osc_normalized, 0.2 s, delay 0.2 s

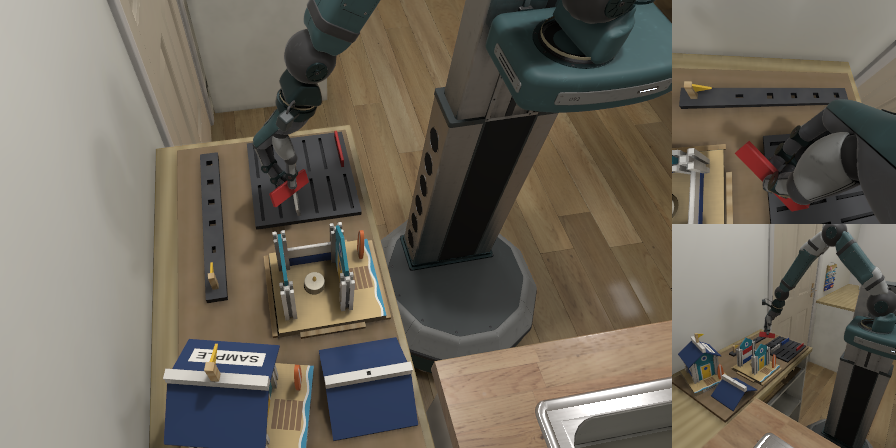R 142 -515 1025, 45 17 -88, -55 -72 -42, 2, tips 15 38 125, 21 57 125, 4 55 126. Base. Camera 716 -543 1741, -54 11 -83, 19 98 1

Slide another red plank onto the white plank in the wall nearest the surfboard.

[0.072, 0.021, 0.075, 0.078, -0.046, -0.203, 1.00, 0.000, 0.000, 0.000, 0.000, 0.000, 0.000, 0.000, 0.000, 0.000, 0.000, 0.000, 0.000]
